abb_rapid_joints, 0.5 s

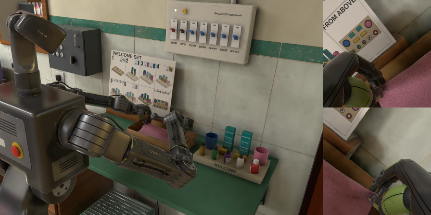R joints 48 31 -48 86 20 -51 40, 667 -172 930, 37 5 -93, 92 11 37, 0, tips 17 42 122, 23 57 125, 5 55 124, -10 43 56, -22 42 51. L joints 74 20 -89 78 19 -54 76, 667 35 928, 36 -5 -93, -92 11 -37, 0, tips 16 -42 122, 24 -58 125, 8 -57 126, -10 -43 56, -22 -42 51. Torso joints 446. Base. Camera -416 -701 1559, 79 48 -39, 53 -85 4
T_ROB_R: MoveAbsJ [48.3,31.3,-48.3,85.6,19.6,-51.2,39.9], vmax, fine, tool0;
T_ROB_R: g_MoveTo 0.0;
T_ROB_R: Set_thumb [16.9,41.7,122.4];
T_ROB_R: Set_index [22.9,57.4,125.0];
T_ROB_R: Set_middle [5.4,55.0,124.2];
T_ROB_R: Set_ring [-10.5,42.5,56.1];
T_ROB_R: Set_little [-22.1,42.1,51.1];
T_ROB_L: MoveAbsJ [73.6,20.2,-89.5,78.4,19.0,-53.6,76.1], vmax, fine, tool0;
T_ROB_L: g_MoveTo 0.2;
T_ROB_L: Set_thumb [16.4,-42.3,122.4];
T_ROB_L: Set_index [24.1,-57.7,125.4];
T_ROB_L: Set_middle [7.6,-57.4,125.5];
T_ROB_L: Set_ring [-10.5,-42.6,56.0];
T_ROB_L: Set_little [-22.0,-41.6,51.0];
Set_torso [445.9];
Set_base [0.0,0.0,0.0];

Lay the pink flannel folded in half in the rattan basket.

T_ROB_R: MoveAbsJ [47.3,28.5,-48.6,78.7,16.4,-44.5,39.9], vmax, fine, tool0;
T_ROB_R: Set_thumb [18.6,63.9,111.6];
T_ROB_R: Set_index [20.8,44.1,119.6];
T_ROB_R: Set_middle [5.7,44.8,119.0];
T_ROB_R: Set_ring [-10.7,42.4,56.1];
T_ROB_R: Set_little [-21.5,41.4,51.3];
T_ROB_L: MoveAbsJ [71.2,17.4,-89.9,71.1,14.8,-48.7,77.7], vmax, fine, tool0;
T_ROB_L: g_MoveTo 0.0;
T_ROB_L: Set_thumb [18.7,-63.7,112.1];
T_ROB_L: Set_index [20.9,-44.3,120.1];
T_ROB_L: Set_middle [5.2,-44.3,118.6];
T_ROB_L: Set_ring [-10.7,-42.9,55.7];
T_ROB_L: Set_little [-21.3,-40.8,51.2];
Set_base [0.1,-0.2,0.0];
